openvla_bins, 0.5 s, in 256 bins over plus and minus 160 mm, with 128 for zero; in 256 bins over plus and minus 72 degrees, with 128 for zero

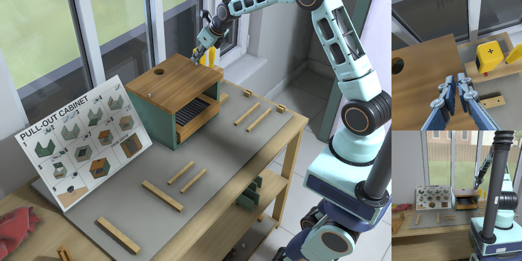R 4 -290 1580, -39 41 82, 64 -52 56, 7. Base. Camera 1119, 0 -73 -68

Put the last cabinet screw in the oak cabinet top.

128 131 131 128 128 128 0 128 128 128
